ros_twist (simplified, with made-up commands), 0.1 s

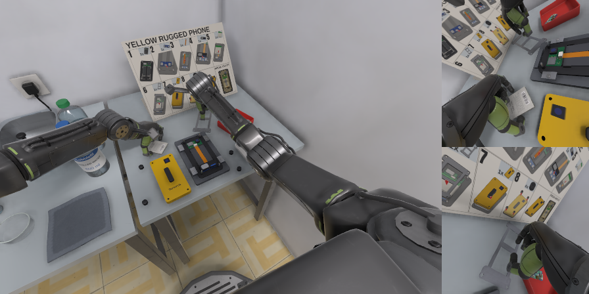R 686 -210 29, -1 -1 -100, 89 -46 0, 12, tips 17 27 106, 18 65 107, 6 44 74, -10 40 66, -21 39 59. L 615 5 5, 0 -1 -100, -79 62 0, 39, tips 15 -10 114, 15 -83 115, 7 -44 74, -10 -40 66, -21 -39 59. Base. Head -23 49. Camera 94 -31 536, 60 -26 -76, -39 -92 0

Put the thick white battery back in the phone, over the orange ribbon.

right_twist: {linear: {x: 0.011, y: -0.006, z: -0.043}, angular: {x: 0.00, y: 0.00, z: 0.00}}
right_gripper: {position: 0.013}
right_thumb: {thumb_x: 0.000, thumb_y: 0.000, thumb_z: 0.000}
right_index: {index_x: 0.000, index_y: 0.000, index_z: 0.000}
right_middle: {middle_x: 0.000, middle_y: 0.000, middle_z: 0.000}
right_ring: {ring_x: 0.000, ring_y: 0.000, ring_z: 0.000}
right_little: {little_x: 0.000, little_y: 0.000, little_z: 0.000}
left_twist: {linear: {x: 0.000, y: 0.000, z: 0.000}, angular: {x: 0.00, y: 0.00, z: 0.00}}
left_gripper: {position: 0.039}
left_thumb: {thumb_x: 0.000, thumb_y: 0.000, thumb_z: 0.000}
left_index: {index_x: 0.000, index_y: 0.000, index_z: 0.000}
left_middle: {middle_x: 0.000, middle_y: 0.000, middle_z: 0.000}
left_ring: {ring_x: 0.000, ring_y: 0.000, ring_z: 0.000}
left_little: {little_x: 0.000, little_y: 0.000, little_z: 0.000}
cmd_vel: {linear: {x: 0.000, y: 0.000}, angular: {z: 0.00}}
head: {pan: 0.00, tilt: 0.00}
